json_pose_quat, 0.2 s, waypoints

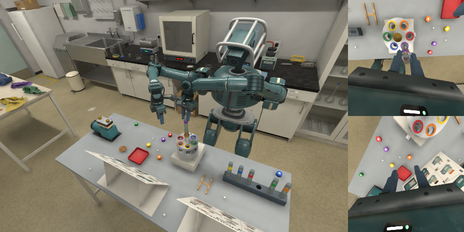R 420 -318 316, 0 -1 -100, 59 80 0, 42. L 347 -192 313, 16 -4 -99, -26 -97 0, 23. Base. Camera 1017 163 943, -66 -42 -63, -49 87 -8
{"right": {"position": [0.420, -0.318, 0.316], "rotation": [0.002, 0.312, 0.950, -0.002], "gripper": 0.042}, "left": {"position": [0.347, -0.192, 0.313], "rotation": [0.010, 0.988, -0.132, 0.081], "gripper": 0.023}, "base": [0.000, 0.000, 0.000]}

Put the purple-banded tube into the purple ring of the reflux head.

{"left": {"position": [0.347, -0.192, 0.308], "gripper": 0.015}}
